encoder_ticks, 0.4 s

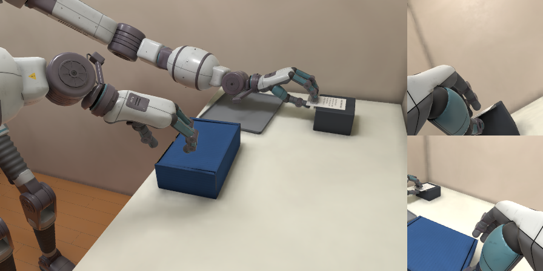R joints 104 29 -100 96 49 -37 75, 772 116 961, -2 39 -92, 94 33 12, 64, tips 22 16 154, 30 100 155, 6 100 155. L joints 50 43 -26 57 67 17 -16, 932 622 881, 84 15 -53, -51 -11 -85, 14, tips 21 -41 153, 30 -78 154, 6 -73 154. Torso joints 496. Base. Camera 1195 -364 1370, -48 70 -53, 84 54 -5
3228,2379,912,3142,2609,1631,2900,64,22,16,154,30,100,155,6,100,155,2620,2537,1752,2699,2807,2242,1866,14,21,-41,153,30,-78,154,6,-73,154,496,0,0,2048

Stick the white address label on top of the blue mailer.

3228,2379,912,3142,2609,1631,2900,64,21,17,154,30,101,155,6,101,154,2621,2537,1751,2699,2807,2242,1867,2,21,-47,153,30,-72,154,6,-65,155,496,0,0,2048
